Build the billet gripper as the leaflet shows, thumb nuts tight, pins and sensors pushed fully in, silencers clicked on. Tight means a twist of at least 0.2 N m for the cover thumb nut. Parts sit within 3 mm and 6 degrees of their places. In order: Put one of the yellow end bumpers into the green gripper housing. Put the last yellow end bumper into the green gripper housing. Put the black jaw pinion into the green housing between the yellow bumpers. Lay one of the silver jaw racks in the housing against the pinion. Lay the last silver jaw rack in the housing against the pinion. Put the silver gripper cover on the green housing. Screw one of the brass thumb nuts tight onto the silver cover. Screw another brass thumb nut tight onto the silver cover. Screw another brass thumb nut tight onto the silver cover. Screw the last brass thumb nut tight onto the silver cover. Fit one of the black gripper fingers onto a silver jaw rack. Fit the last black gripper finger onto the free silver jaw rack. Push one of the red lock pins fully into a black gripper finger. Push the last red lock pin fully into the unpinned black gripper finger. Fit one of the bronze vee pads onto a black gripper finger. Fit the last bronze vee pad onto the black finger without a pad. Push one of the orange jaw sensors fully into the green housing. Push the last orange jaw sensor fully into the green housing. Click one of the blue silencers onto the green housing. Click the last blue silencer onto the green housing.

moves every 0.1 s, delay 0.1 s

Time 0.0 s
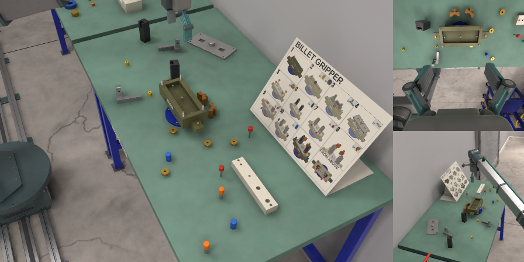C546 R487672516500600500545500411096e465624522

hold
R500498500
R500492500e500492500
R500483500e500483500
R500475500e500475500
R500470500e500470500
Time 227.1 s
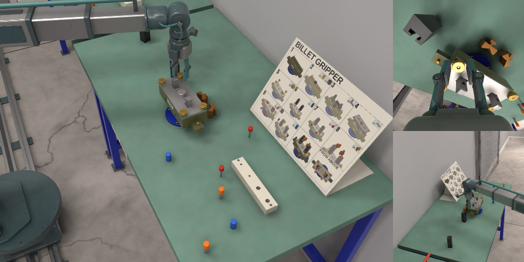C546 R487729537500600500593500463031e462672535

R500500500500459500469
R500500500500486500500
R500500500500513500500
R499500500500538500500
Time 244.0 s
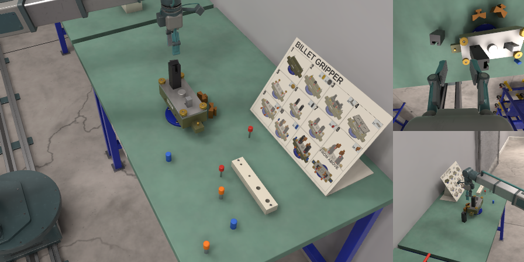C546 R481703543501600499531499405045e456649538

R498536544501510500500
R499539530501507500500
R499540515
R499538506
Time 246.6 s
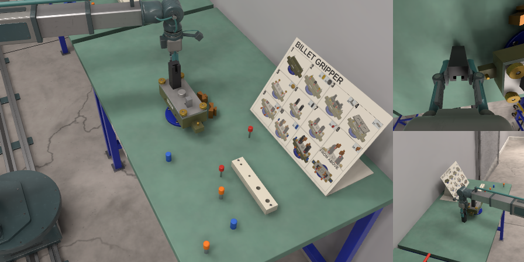C546 R481737559500600500519500402032e456679554

hold
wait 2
R500494500
R500487500
R500473500
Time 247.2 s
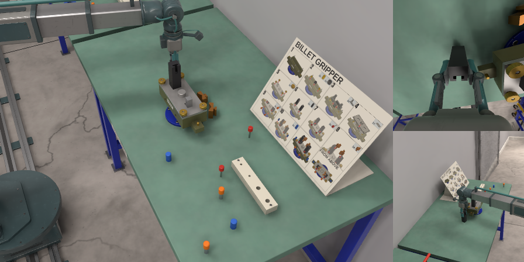C546 R481736559500600500519500402032e456679554

R500461500
R500449500
R500443500
R500440500
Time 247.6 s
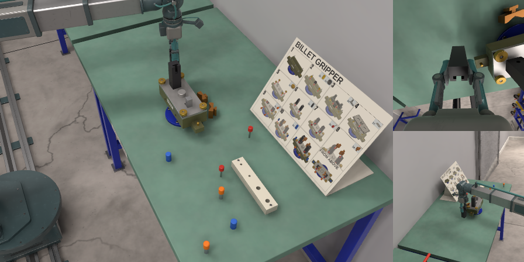C546 R481724559500600500519500402032e456668554

R499440500
R500440499
R500442497500502500500
R503449489500507500500
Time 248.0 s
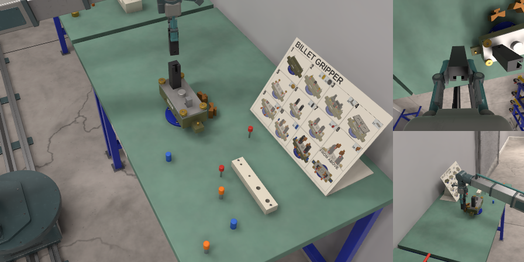C546 R481699559500600500518500402032e456649554

R505458479500514501500
R510472462500525501500
R513484447500535500500
R516494435500542500500
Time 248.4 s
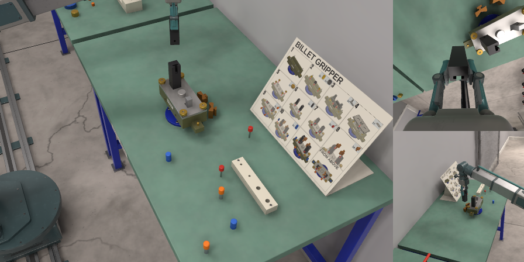C546 R483685550500600500497500400032e458635548

R517499430500546500500
R518501427499547500500
R518502428499547500500
R517505432499544500500
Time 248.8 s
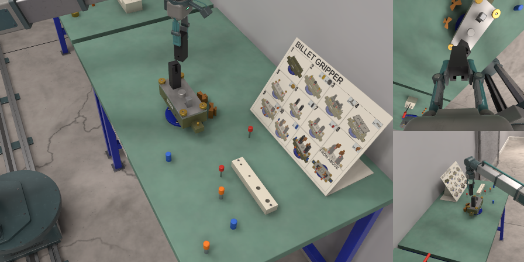C546 R488685527500600500449500414032e464634526

R515510440500539500500
R511519455499530500500
R507528469499520499500
R504534484499510499500
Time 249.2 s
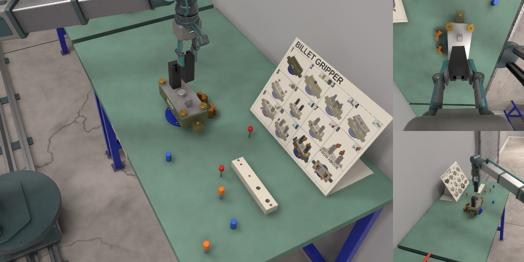C546 R494690504499600500413499451032e469637507

R501534494
R500527499500501500500
R500518501
R500509500
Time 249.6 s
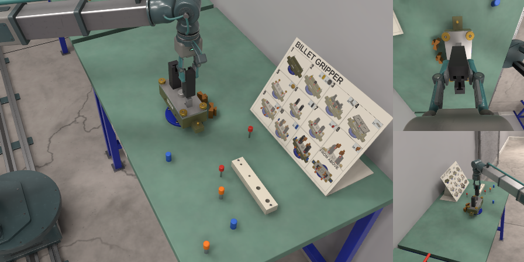C546 R494701501500600500410500457032e469647504

R500504500
hold
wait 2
R500500501
R500502501
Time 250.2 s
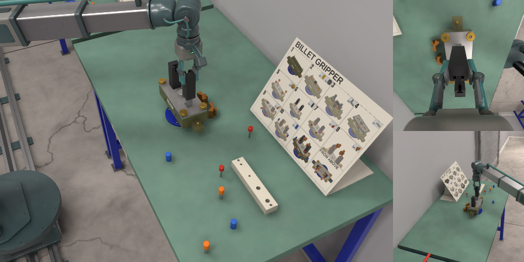C546 R494703501500600500410500457032e470650504

R500504501
R500505500
R500505500
R500506500
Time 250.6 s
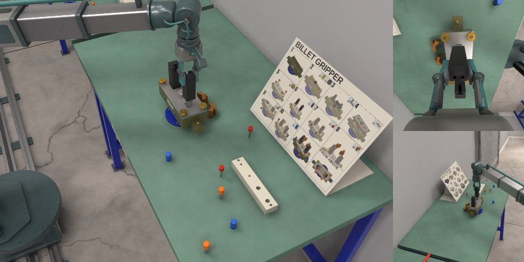C546 R494705501500600500410500457032e470651504

R500506500
R500506500
R500506500
R500506500
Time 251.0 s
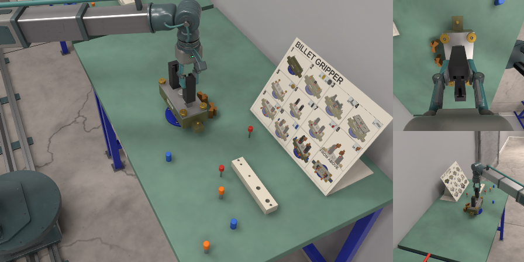C546 R494707501500600500410500457032e470653504

R500506500
R500506500
R500506500
R500506500
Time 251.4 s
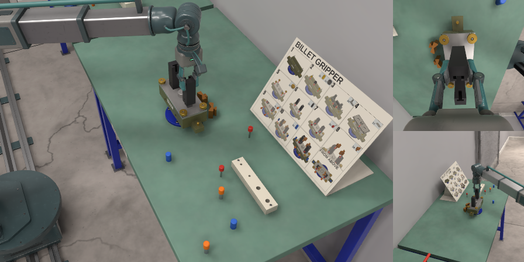C546 R494709501500600500410500457032e470655504

R500506500
R500506500
R500506500
R500506500
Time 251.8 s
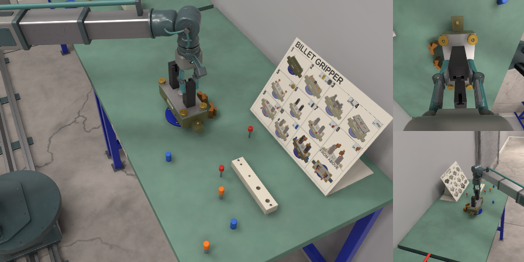C546 R494712501500600500410500457032e470657504

R500505500
hold
hold
R500501501500500500510
R500499501500500500507
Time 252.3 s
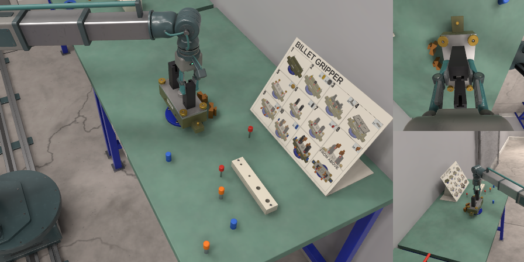C546 R494713501500600500410500457032e469659504

hold
R500499500
hold
hold
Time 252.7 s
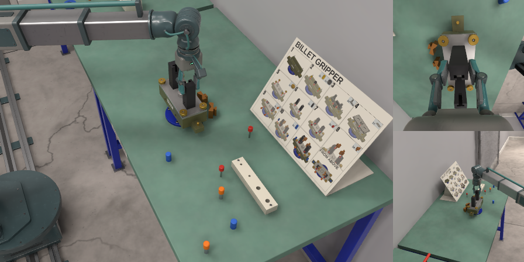C546 R494713501500600500410500457039e469659504

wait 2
R500494500
R500487500
R500475499500499500500
R501468496500497500500
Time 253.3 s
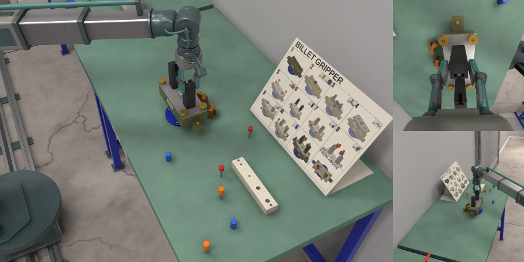C546 R494711501500600500410500457039e469657504

R505470488501492499500
R509481478501485497497
R514501463500476495500
R518519452500468493495
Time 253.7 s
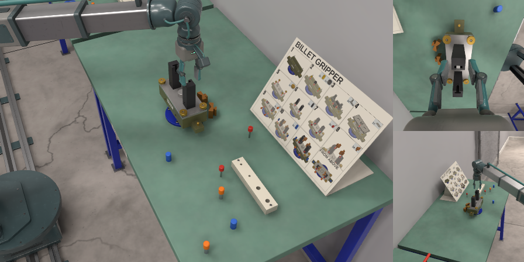C546 R496701498502600501414502449039e470648500

R521533444499463492500
R522538441498461492500
R522540440497460491500
R522539439496460491497
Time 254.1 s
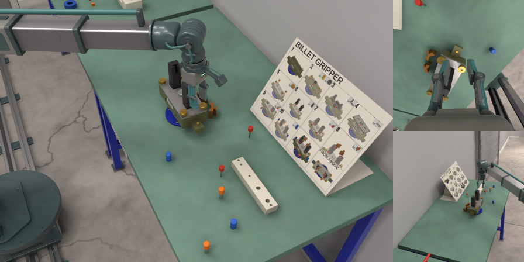C546 R502709481509600502439507421034e473657483

R522540439495460490500
R522539441494461491500
R519537448494466491500
R515533457494472493500
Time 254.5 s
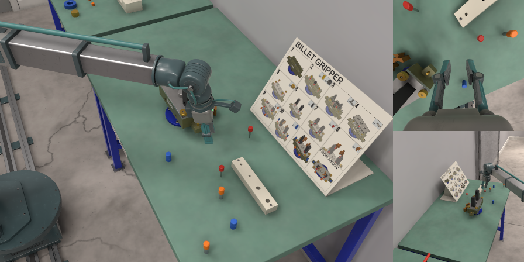C546 R510725457519598505491506401031e476670462

R510525471496481495500
R506517484497489497500
R503508493
hold
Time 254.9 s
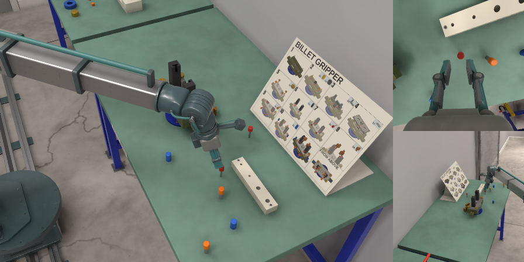C546 R515735444525597505519501402031e477679451

R500501499
R500501500500500500500
hold
R500501500
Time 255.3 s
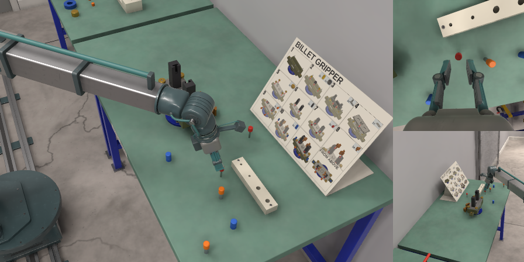C546 R515736444525597505520500402031e477680450

R501506500
R503513500
R504518501
R504518501
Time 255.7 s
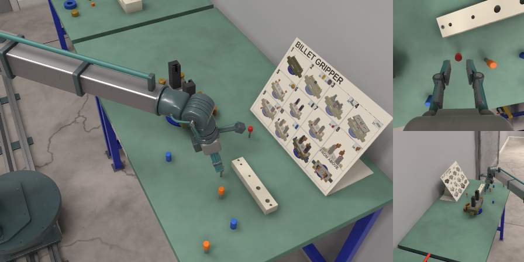C546 R515737444525597505520500402031e478682450

R503512500
hold
hold
R500500500500500500477
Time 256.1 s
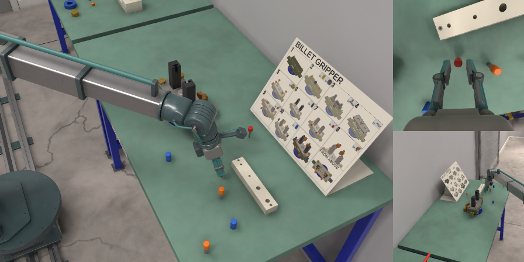C546 R516743444525597505520500402031e479686450

hold
hold
hold
hold
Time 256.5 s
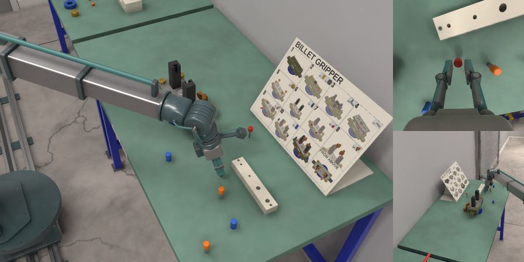C546 R516743444525597505520500402024e479686450

hold
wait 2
R499497501501501499500
R497494503502503498500
R492490508504509497500
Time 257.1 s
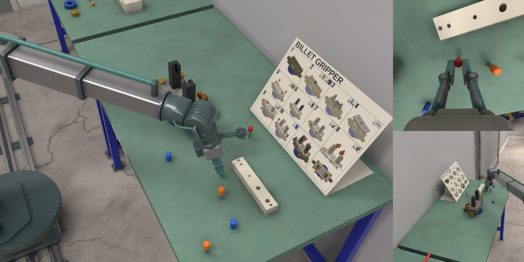C546 R516743444525597505520500402015e479686450

R488487514507514495500
R482485520511521492500
R478485524515526489500
R476485526519529488500
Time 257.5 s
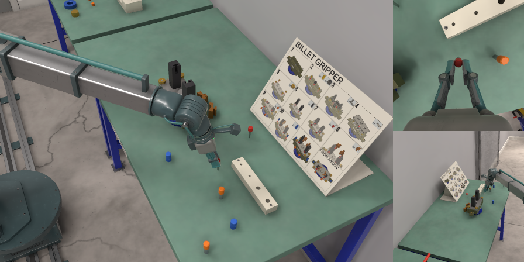C546 R513739448532594508504507400015e471684453

R475485527522531488500
R475485527524531489500
R475486528526531489500
R475486528529531490500
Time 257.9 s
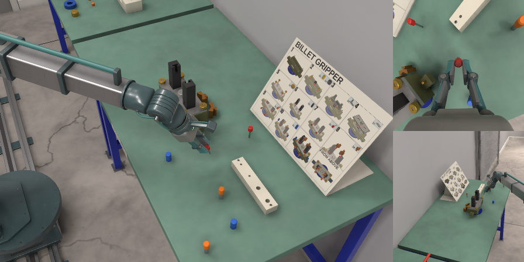C546 R504733458550585515470534411015e452683459

R475486528532530490500
R475485527536530491500
R474485527538529492500
R474484527541529494500
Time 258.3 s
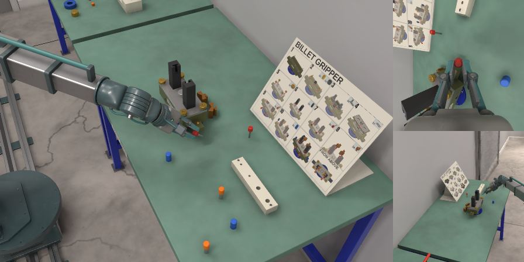C546 R496729467566572521450563441015e433686465

R474485527544527495500
R474485527546526497500
R474485527548524498500
R474485527550521500500
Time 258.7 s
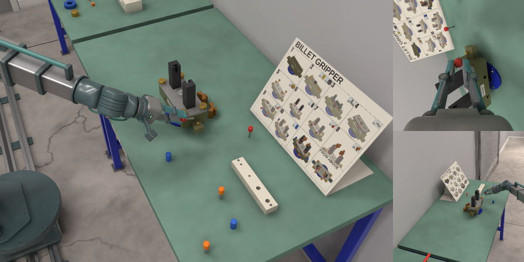C546 R486722478582550528445583509015e416691472

R475487527550519501500
R478493524545515502500
R482502520538512502500
R488513514527507501500
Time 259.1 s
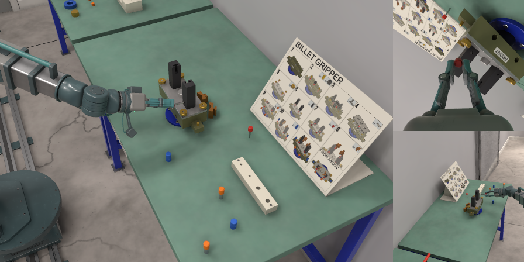C546 R478718487589534532454564562015e403695479

R495522510517504501500
R501524506
R506521505503501500500
R507513504
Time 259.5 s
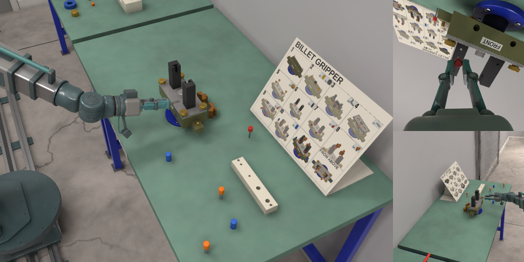C546 R474724492591524533460539583015e400704482

R507507503
R504502502
hold
R500500501
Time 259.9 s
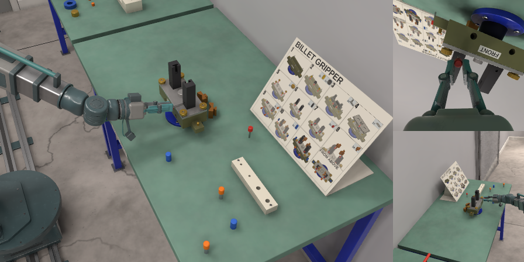C546 R476727493592523533460538583015e402707483

hold
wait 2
R502500501500500501500
R504500502
R506500503
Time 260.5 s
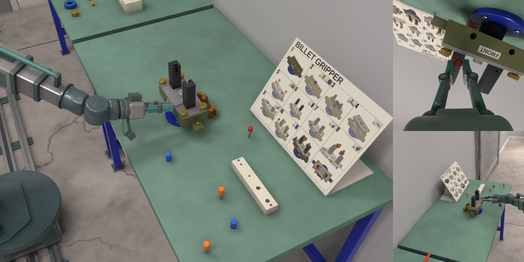C546 R477727494591524533460538583015e402707483

R506500503
R506500502
R506500502
R507500503
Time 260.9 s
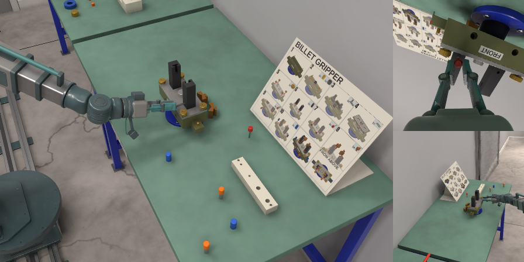C546 R479727495591524533460538583015e404707484

R506500503
R506500503
R506500503
R506500503
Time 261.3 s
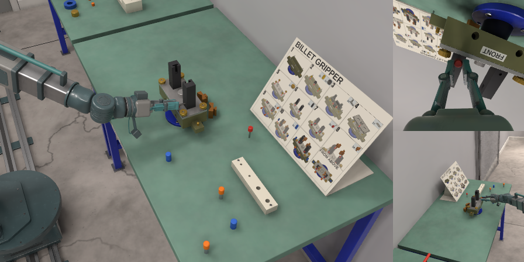C546 R481728496591524533460538583015e406707485

R506500504
R506500503
R506500503
R506500503
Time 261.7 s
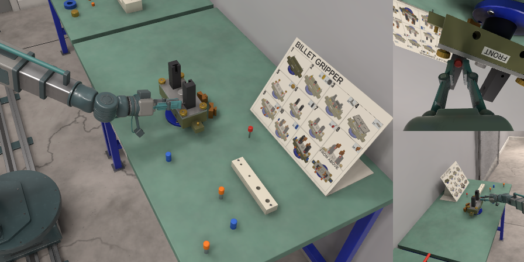C546 R483728497591524533460538583015e408707486

R507500503
R507500503
R506500503
hold
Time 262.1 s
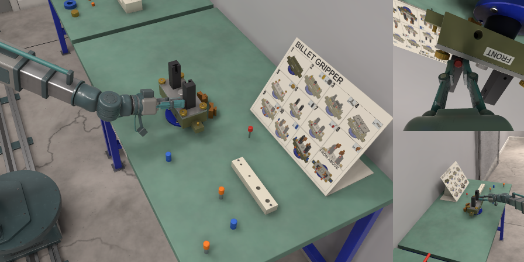C546 R486727498591524533460538583015e411707487

R502500501
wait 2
R501500501500500500510
R500500500500500500508
hold
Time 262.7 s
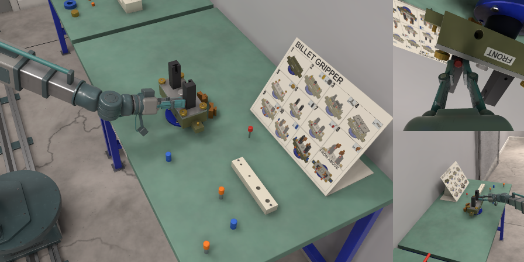C546 R486727498591525533460538583015e411707487

hold
hold
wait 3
R498500499
R495499498
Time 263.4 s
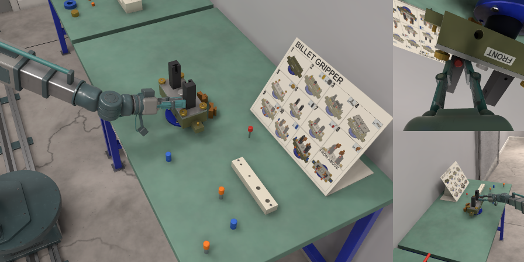C546 R486727498591525533460538583023e411707487

R490497495
R487493493
R486484493
R488473494
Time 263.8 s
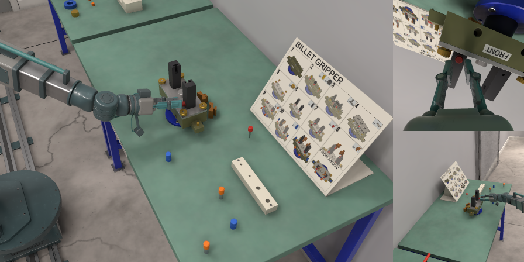C546 R483726496591525533460538583023e408706486

R493460497
R497450499
R499445500499500500500
R501445500498500500500
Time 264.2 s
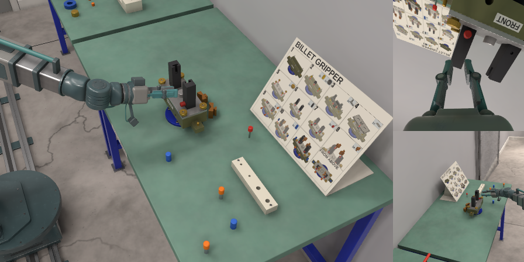C546 R480711495591525533460538583023e405695485

R504451499494498499500
R510461498487496498500
R518478497475493498500
R526493496464489498500
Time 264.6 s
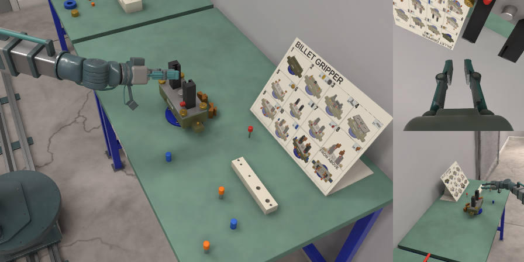C546 R482694495590528532458547577023e406679485

R532506496455484498500
R536513495451481499503
R537517494450478500500
R537517494451475501500
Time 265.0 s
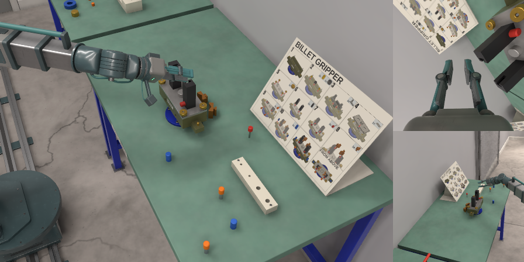C546 R494696493584545530447579531024e419672484

R537518494453473503500
R537518494456472505500
R537518494459471507500
R536517494461469508500
